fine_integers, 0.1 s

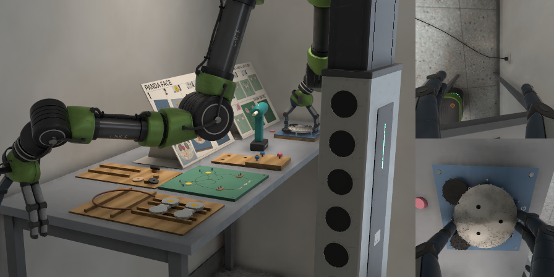R 353 -683 37, 0 1 -100, -97 -24 0, 101, tips 0 -58 145, 12 61 146, -12 59 147. L 391 645 67, 12 12 -99, 99 -1 12, 126, tips 0 75 145, 12 -74 147, -12 -74 147. Base. Camera -563 1332 495, 55 -81 -23, -83 -56 0
35284,-68295,3727,-24708,19304,59,10053,0,-5798,14536,1151,6079,14644,-1152,5852,14698,39073,64550,6748,-22184,-22049,-2690,12610,0,7519,14543,1151,-7409,14653,-1151,-7409,14653,0,0,0

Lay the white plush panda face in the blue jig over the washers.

35288,-68381,3478,-24672,19357,55,8557,0,-4879,14625,1152,5210,14753,-1152,5141,14781,39066,64548,6752,-22189,-22056,-2698,12610,0,7520,14542,1151,-7410,14652,-1152,-7410,14652,-13,-17,-1
